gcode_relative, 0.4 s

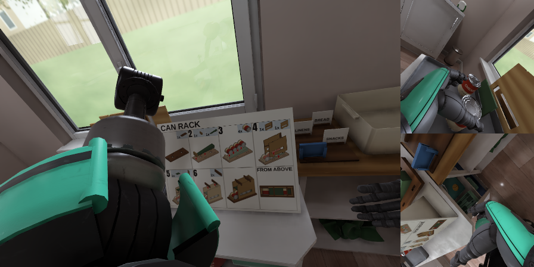R 498 165 122, -74 64 -21, 37 12 -92, 96, tips 15 -12 123, 21 106 124, 4 106 125, -13 107 122, -28 104 102. L -36 676 122, 35 91 -25, 94 -35 1, 95, tips 15 8 124, 21 -102 125, 4 -102 126, -12 -102 122, -27 -99 105. Base. Head 63 27. Camera 167 82 520, 26 80 -54, 86 -45 -25

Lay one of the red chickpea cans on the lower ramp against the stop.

T2 G91 G1 X-0.1 Y0.7 Z-9.9 A0.5 B0.3 C-0.9 S94.8
